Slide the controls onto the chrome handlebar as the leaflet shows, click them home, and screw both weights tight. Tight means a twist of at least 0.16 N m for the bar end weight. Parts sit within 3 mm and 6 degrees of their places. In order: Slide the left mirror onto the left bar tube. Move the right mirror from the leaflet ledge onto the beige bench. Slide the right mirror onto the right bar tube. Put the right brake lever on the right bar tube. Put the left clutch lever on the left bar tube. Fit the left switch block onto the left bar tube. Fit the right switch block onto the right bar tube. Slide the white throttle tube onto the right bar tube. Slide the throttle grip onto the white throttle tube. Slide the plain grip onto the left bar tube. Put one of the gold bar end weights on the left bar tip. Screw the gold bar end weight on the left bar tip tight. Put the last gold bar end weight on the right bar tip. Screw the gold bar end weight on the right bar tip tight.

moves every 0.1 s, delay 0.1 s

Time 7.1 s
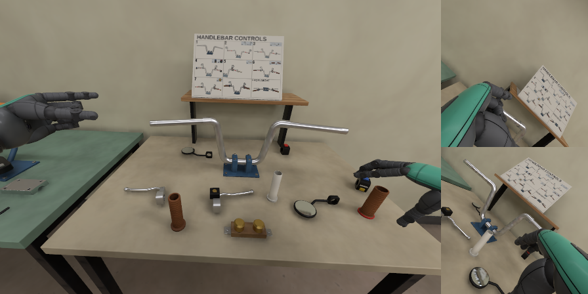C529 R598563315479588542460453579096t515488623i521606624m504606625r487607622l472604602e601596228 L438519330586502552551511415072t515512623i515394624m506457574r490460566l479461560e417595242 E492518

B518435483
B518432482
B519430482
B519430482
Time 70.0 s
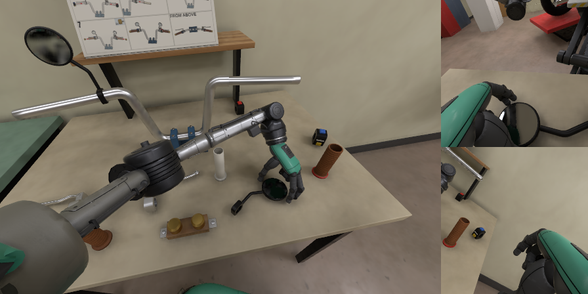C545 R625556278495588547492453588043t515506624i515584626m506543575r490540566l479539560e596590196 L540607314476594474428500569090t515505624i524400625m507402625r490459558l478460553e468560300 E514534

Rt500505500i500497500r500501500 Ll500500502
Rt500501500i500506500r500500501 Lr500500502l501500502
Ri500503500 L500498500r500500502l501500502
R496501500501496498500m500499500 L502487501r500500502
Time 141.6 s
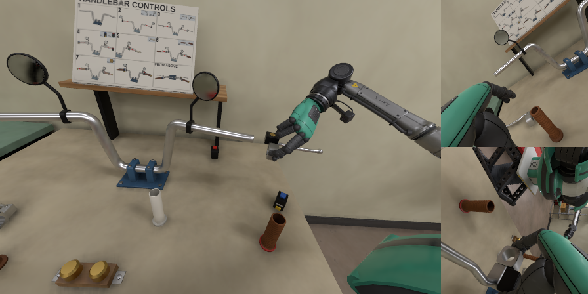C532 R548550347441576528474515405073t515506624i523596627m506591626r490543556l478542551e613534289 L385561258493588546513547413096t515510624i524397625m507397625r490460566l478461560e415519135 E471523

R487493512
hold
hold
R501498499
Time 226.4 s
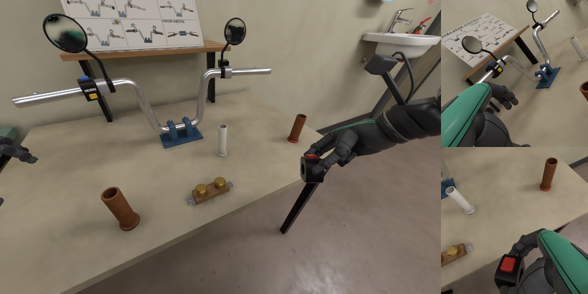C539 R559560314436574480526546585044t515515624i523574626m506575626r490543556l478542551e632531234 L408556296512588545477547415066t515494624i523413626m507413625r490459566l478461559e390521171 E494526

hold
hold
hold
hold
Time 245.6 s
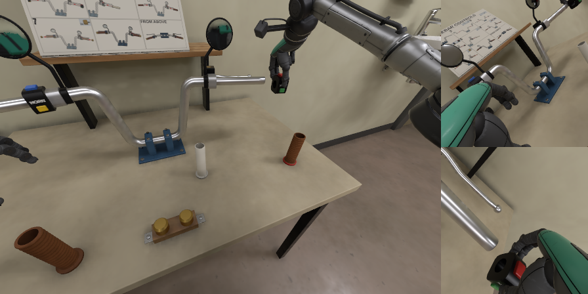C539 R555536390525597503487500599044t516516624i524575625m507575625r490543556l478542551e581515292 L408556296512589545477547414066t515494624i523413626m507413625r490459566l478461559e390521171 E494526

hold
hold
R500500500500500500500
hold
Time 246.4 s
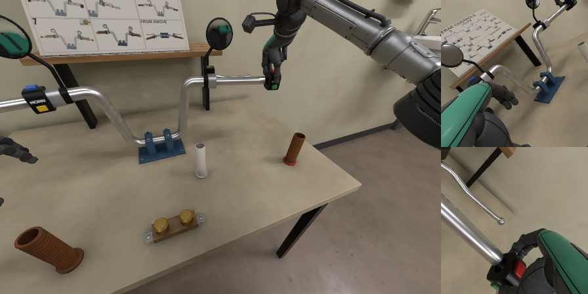C539 R550535390526597503487500599044t516516624i524575625m507575625r490543556l478542551e576514293 L408556296512589545477547414066t515494624i523413626m507413625r490459566l478461559e390521171 E494526

R497499500
hold
hold
hold
hold
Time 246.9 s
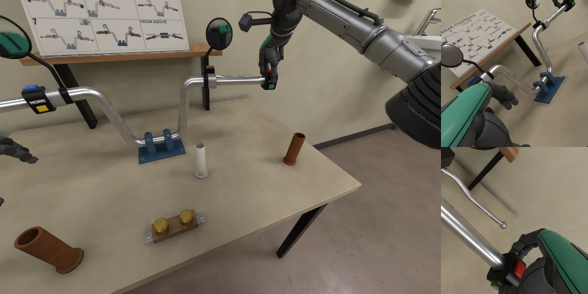C539 R548535391525597502486501599044t516516624i524575625m507575625r490543556l478542551e574514293 L408556296512589545477547414066t515494624i523413626m507413625r490459566l478461559e390521171 E494526

R497499499500500501500
R495498497
hold
hold
hold
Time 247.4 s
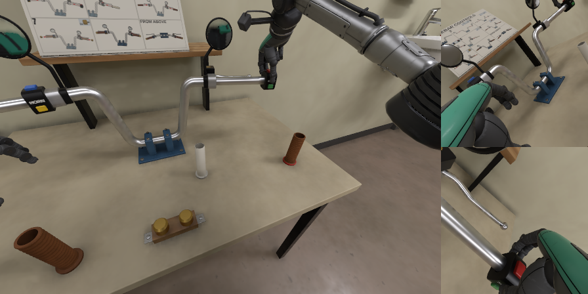C539 R547534390524597502487501599044t516516624i524575625m507575625r490543556l478542551e574514293 L408556296512589545477546414066t515494624i523413626m507413625r490459566l478461559e390521170 E494526

R490497493500499500500
R483496488
R476494484
R470493480500497501500e503495498
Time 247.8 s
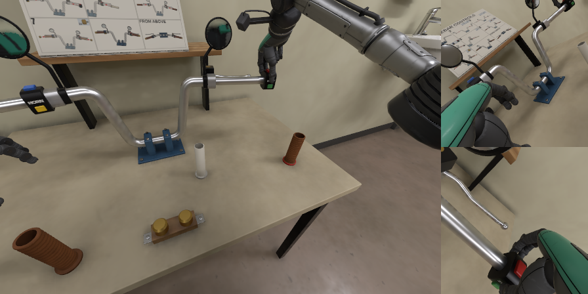C539 R546534389524597503487501599044t516519624i523578625m506577626r490543556l478542551e574514293 L408556296512589545477546414066t515494624i523413626m507413625r490459566l478461559e389521170 E494526

R464491477t502529491
R460490475
R461490474
R475489474499498500500
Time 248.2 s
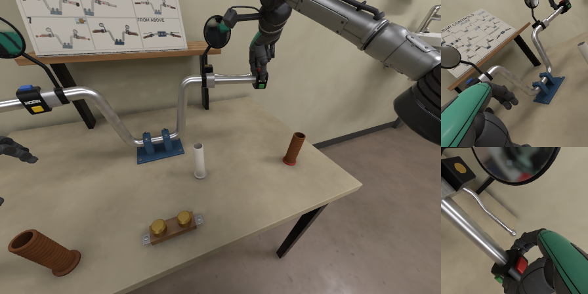C540 R537533384524597504486499599044t515527623i524587626m507586627r490543556l478542551e575512291 L408556296512589544477546414066t515494624i523413626m507413625r490459566l478461559e389521169 E494526

R476489471498497500500
R476491470t501517494
R479504476t500499501i499476497m499479495
R485501489t500502500i499488498m499491499l501500501
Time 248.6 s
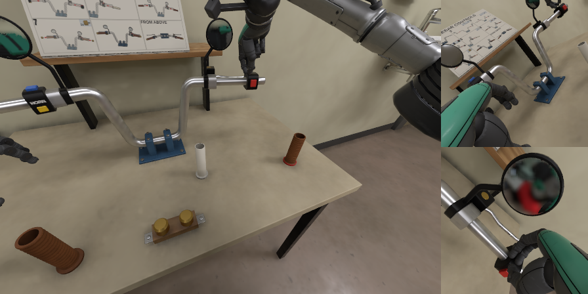C539 R528529378524597505484499599001t518547616i523565623m506562621r490543556l478542551e574511293 L408556296512588545477547415066t515494624i523413626m507413625r490459566l478461559e390521171 E494526

R490500496t498480507i501509503m500508505r500499503l501499503
Rt498487507i502505504m501504505r500497510l501497509
Rt498491505i501503502m501502503
Rt499501502i500497501m500497501
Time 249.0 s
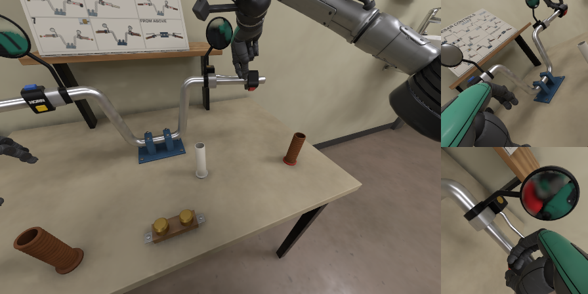C539 R523530374524597503484501599015t516534623i523564625m506563624r490541560l479540554e573511292 L408556296512589545477546414066t515494624i523413626m507413625r490459566l478461559e390521170 E494526

Rt500506500i500495500m500495500
Rt500506500i500496500m500495500
Rt500506500i500494500m500495500
Rt500504500i500495500m500495500
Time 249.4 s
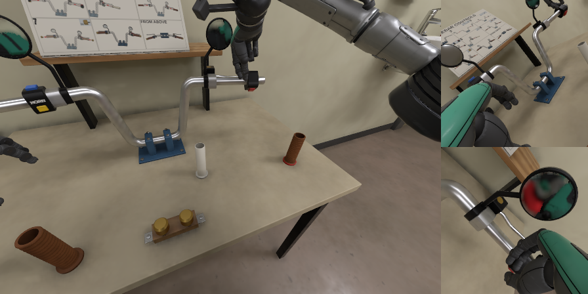C539 R523529374524597503484501599006t515537624i524559625m506558625r490540566l479539560e573511293 L408556296512589545477547414066t515494624i523413626m507413625r490459566l478461559e390521171 E494526

R500499499t500499500i500500499m500502500
R499491492500499499500t500490500i500507500m500509500
R498481484500497498500t500484500i500514500m500515500
R501478479500490495500t500482500i500517501m500517500
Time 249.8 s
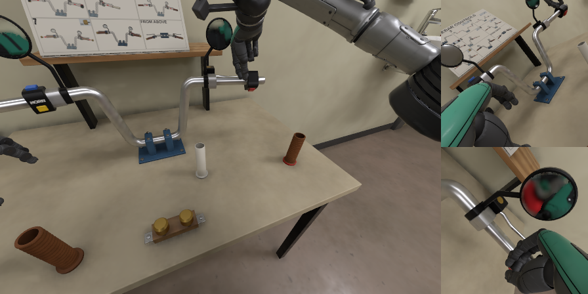C539 R523528373525597503484501599006t515537625i524558625m506558625r490540566l479539560e573510293 L408556296512589545477546414066t515494624i523413626m507413625r490459566l478461559e390521171 E494526

R506483479500483490500t500482500i500517500m500517500
R513491482500479488500t500482500i500517500m500517500
R518497485500477487500t500483500i500516500m500516500
R523502487501477487500
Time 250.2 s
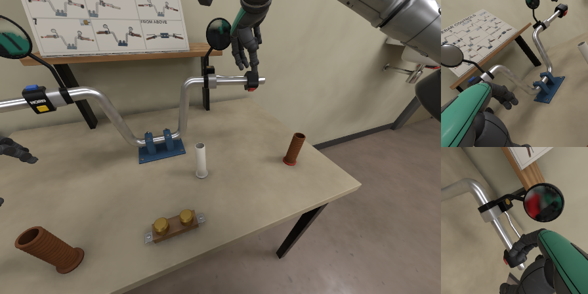C539 R526521366535593510464504593050t515515625i524580626m506580625r490540566l479539560e579508291 L408556296512588545477547415066t515494624i523413626m507413625r490459566l478461559e390521171 E494526

R526505487502477487500e533506489
R527507488503477486500e534506486
R528508488503477486500
R528510489504478486500
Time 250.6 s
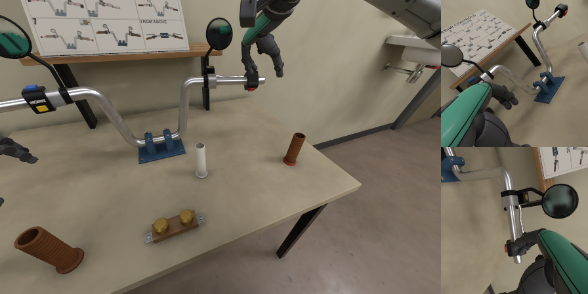C539 R536523361546585526437511577071t515504625i524590626m506590625r490540566l479539560e592510286 L408556296512588545477547415066t515494624i523413626m507413625r490459566l478461559e390521171 E494526

R528511490505479486500
R527511490506479485500
R526511490506480484500
R524510491507481483500
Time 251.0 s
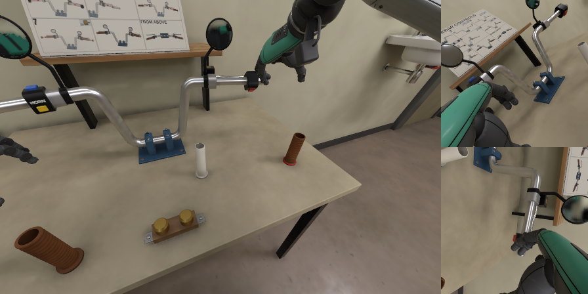C539 R547527357552571548420521555072t515503625i524590626m506590625r490540566l479539560e606516278 L408556296512589545477547414066t515494624i523413626m507413625r490459566l478461559e390521171 E494526

R522510491508482482500
R520510491508483482500
R518509491509484481500
R515508492509485480500
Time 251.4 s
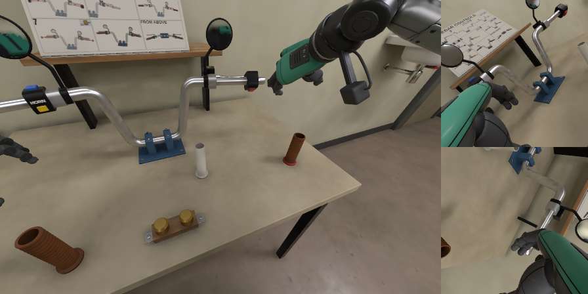C539 R557530354552551568415538537072t515503625i524590626m506590625r490540566l479539560e616520269 L408556296512589545477547415066t515494624i523413626m507413625r490459566l478461559e390521171 E494526

R513507492509485480500
R511506493510487479500
R510506493510488478500
R508506493509489478500
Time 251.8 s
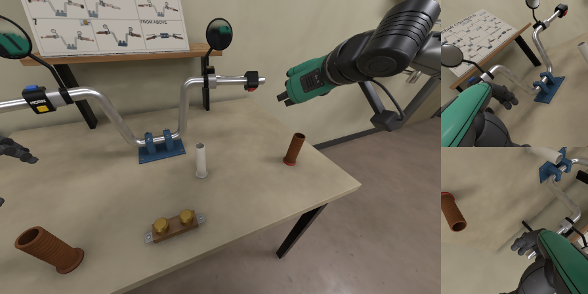C539 R562532352548526584423558526072t515503625i524590626m506590625r490540566l479539560e622524260 L408556296512589545477547415066t515494624i523413626m507413625r490459566l478461559e390521171 E494526

R508506493509489478500
R507506494509490477500
R506506494509491476500
R505505495509492476500
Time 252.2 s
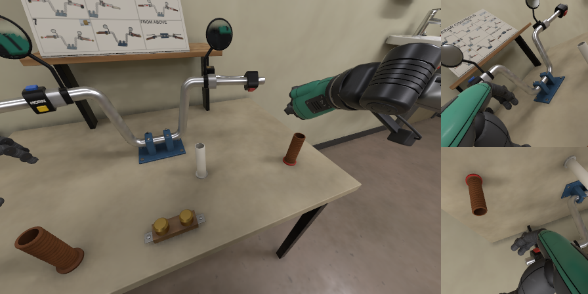C539 R565534349538500592441577524072t515503625i524590626m506590625r490540566l479539560e626527254 L408556296512589545477547414066t515494624i523413626m507413625r490459566l478461559e390521171 E494526

R504505495509493476500
R504505495509493476500
R503506495508493476500
R503506495508494475500
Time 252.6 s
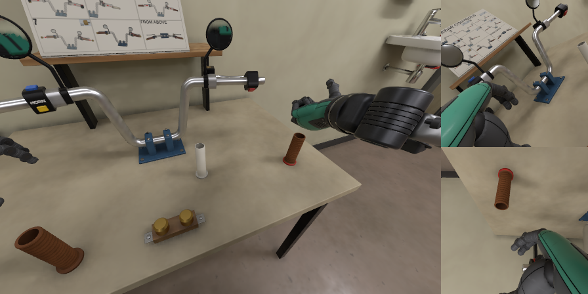C539 R566535347524477594468590530072t515503625i524590626m506590625r490540566l479539560e628529249 L408556296512589545477547414066t515494624i523413626m507413625r490459566l478461559e390521171 E494526

R503506495508495475500
R503507495508495475500
R502507495508495475500
R502507496507496476500
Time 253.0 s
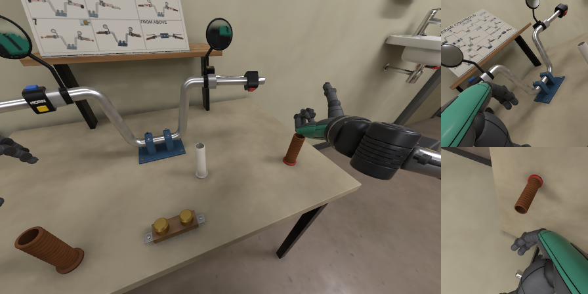C539 R567537345505462592499592538072t515503625i524590626m506590625r490540566l479539560e629531245 L408556296512589545477547414066t515494624i523413626m507413625r490459566l478461559e390521171 E494526

R502508496507497477500
R502507497506498481500
R501505497505498485500
R501503498502499491500
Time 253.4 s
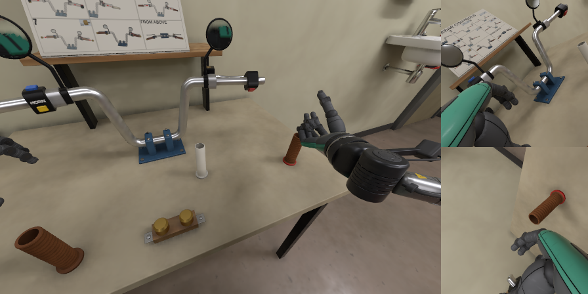C539 R567540344487455588526584547072t515503625i524590626m506590625r490540566l479539560e630533242 L408556296512589545477547414066t515494624i523413626m507413625r490459566l478461559e390521171 E494526

hold
R500500500500500500500
hold
hold
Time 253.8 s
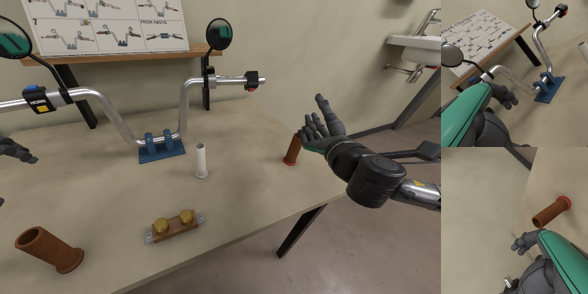C539 R567541343482454587532581549072t515503625i524590626m506590625r490540566l479539560e630533241 L408556296512589545477547415066t515494624i523413626m507413625r490459566l478461559e390521171 E494526

B499498502
B499493507
B498487513
B498481518
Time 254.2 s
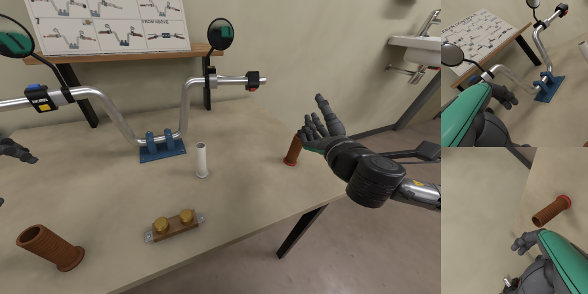C539 R567541343482454587532581549072t515503625i524590626m506590625r490540566l479539560e630533241 L408557296512588545477547415066t515494624i523413626m507413625r490459566l478461559e390521171 E494526

B497475524
B496469530
B495463535
B495458540
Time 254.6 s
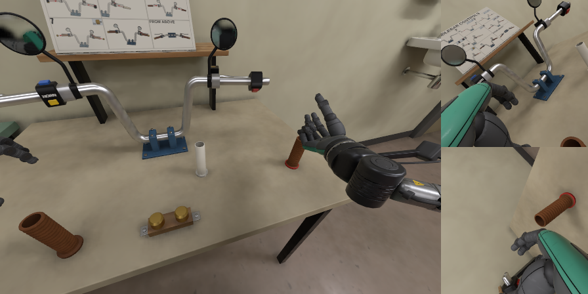C539 R567541343482454587532581549072t515503625i524590626m506590625r490540566l479539560e629533240 L408557296512589545477547414066t515494624i523413626m507413625r490459566l478461559e388521172 E494526

B495454544
B495450548
B495446552
B495443555
